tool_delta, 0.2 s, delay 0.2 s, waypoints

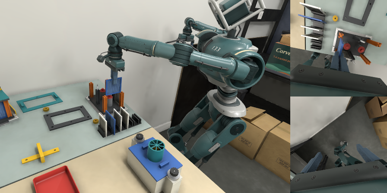R 343 396 1490, 0 100 0, 96 0 29, 110. L -112 426 878, -1 100 0, -60 -1 80, 4. Base. Camera 613, 5 49 87, 99 -11 0

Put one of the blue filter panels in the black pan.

R500500500 L500500506500500500496 B500500500
